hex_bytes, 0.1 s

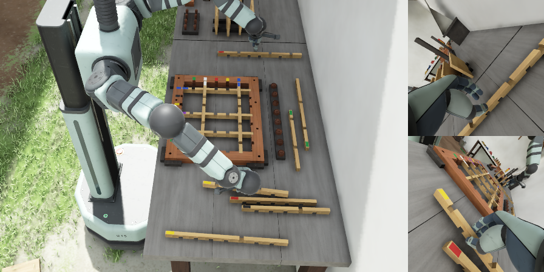R 120 1130 753, -1 100 1, 3 -1 100, 6, tips 13 31 103, 18 50 105, 1 48 104, -8 34 51. L 232 1106 1468, 0 100 2, -4 2 -100, 17, tips 12 -25 104, 20 -55 105, 6 -54 105, -8 -34 55. Base. Camera 1160, 1 76 65, 100 -1 0

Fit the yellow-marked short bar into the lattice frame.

814848740800800800FFF7FE7F181080080080080280680D800800800800800800800800800C90800800800800800800800800800800800800800800800
